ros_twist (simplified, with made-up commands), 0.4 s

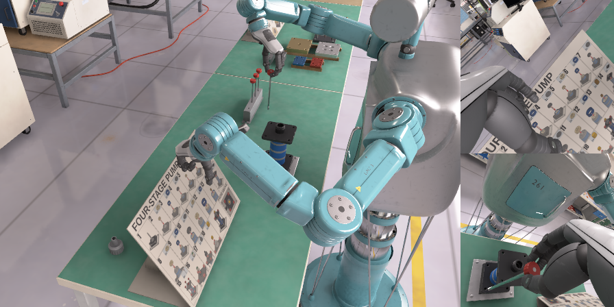R 441 -133 1153, 2 1 -100, -83 56 -1, 17, tips 15 31 124, 23 63 125, 6 63 126. L 506 386 1108, -5 -13 -99, -94 34 0, 44, tips 15 -6 124, 15 -87 125, 6 -44 74. Base. Camera 191 1106 1783, 24 -75 -62, -95 -30 0

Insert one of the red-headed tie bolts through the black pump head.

right_twist: {linear: {x: -0.044, y: 0.074, z: -0.025}, angular: {x: 0.00, y: 0.00, z: 0.55}}
right_gripper: {position: 0.002}
right_thumb: {thumb_x: 0.000, thumb_y: 0.000, thumb_z: 0.000}
right_index: {index_x: 0.000, index_y: 0.000, index_z: 0.000}
right_middle: {middle_x: 0.000, middle_y: 0.000, middle_z: 0.000}
left_twist: {linear: {x: 0.000, y: 0.000, z: 0.000}, angular: {x: 0.00, y: 0.00, z: 0.00}}
left_gripper: {position: 0.044}
left_thumb: {thumb_x: 0.000, thumb_y: 0.000, thumb_z: 0.000}
left_index: {index_x: 0.000, index_y: 0.000, index_z: 0.000}
left_middle: {middle_x: 0.000, middle_y: 0.000, middle_z: 0.000}
cmd_vel: {linear: {x: 0.000, y: 0.000}, angular: {z: 0.000}}
